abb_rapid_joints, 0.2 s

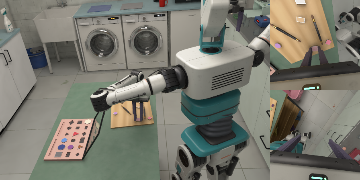R joints -2 131 36 106 -41 102 -144, 315 -307 392, 0 0 -100, 0 -100 0, 128. L joints 46 78 -63 137 77 -96 23, 245 328 26, -17 12 -98, -57 -82 0, 26. Torso joints 396. Base. Camera -816 691 963, 79 -27 -55, -37 -92 -8
T_ROB_R: MoveAbsJ [-2.0,130.7,35.8,106.2,-40.5,102.4,-143.7], vmax, fine, tool0;
T_ROB_R: g_MoveTo 128.0;
T_ROB_L: MoveAbsJ [45.8,78.0,-62.8,137.4,77.1,-96.2,23.2], vmax, fine, tool0;
T_ROB_L: g_MoveTo 25.6;
Set_torso [395.8];
Set_base [0.0,0.0,0.0];

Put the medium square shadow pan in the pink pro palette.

T_ROB_L: MoveAbsJ [47.2,78.2,-61.5,137.1,79.2,-97.7,22.6], vmax, fine, tool0;
T_ROB_L: g_MoveTo 0.3;
